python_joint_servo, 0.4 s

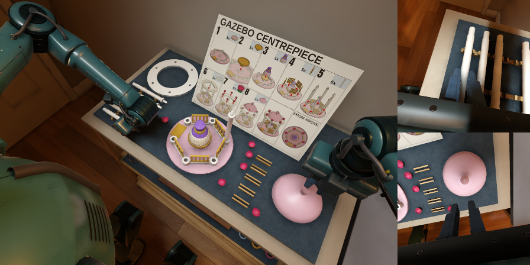R joints 113 65 -111 104 -81 87 37, 441 -335 179, 1 0 -100, 1 -100 0, 17. L joints 92 28 -124 111 -103 99 -3, 371 238 31, -1 64 -77, 100 1 0, 12. Torso joints 373. Base. Camera 168 -213 647, 43 30 -85, 57 -82 0
right.servo_j([1.965, 1.134, -1.938, 1.821, -1.419, 1.517, 0.644])
right.gripper.move(0.017)
left.servo_j([1.610, 0.482, -2.156, 1.936, -1.801, 1.723, -0.051])
left.gripper.move(0.012)
torso.move(0.373)
base.move(0.000, 0.000, 0.000)

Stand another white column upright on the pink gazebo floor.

left.servo_j([1.609, 0.488, -1.992, 2.034, -1.673, 1.676, 0.169])
left.gripper.move(0.008)
